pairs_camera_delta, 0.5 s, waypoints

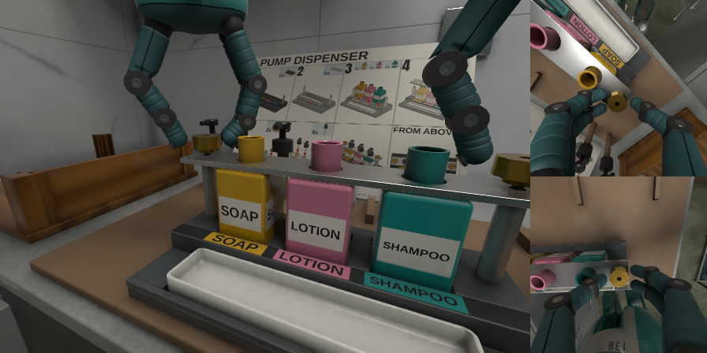R 157 -19 143, -2 95 30, 91 14 -39, 32, tips 0 -25 146, 12 24 147, -12 24 146. L -59 -45 235, 1 95 30, -96 9 -26, 32, tips 0 25 145, 12 -24 146, -12 -24 146. Base. Head 4 17. Camera 167, 0 -95 -30

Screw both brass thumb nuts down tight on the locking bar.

R: position x=-1 y=+2 z=+0 rotation rx=+0.0 ry=+0.1 rz=-0.5 grip=-27 thumb thumb_x=+0 thumb_y=+18 thumb_z=-5 index index_x=+0 index_y=-15 index_z=-3 middle middle_x=+0 middle_y=-13 middle_z=-3 | L: position x=+0 y=+0 z=+0 rotation rx=+0.0 ry=+0.2 rz=+0.1 grip=-26 thumb thumb_x=+0 thumb_y=-15 thumb_z=-4 index index_x=+0 index_y=+11 index_z=-2 middle middle_x=+0 middle_y=+12 middle_z=-2 | base forward=+0 left=+0 turn_left=+0.0
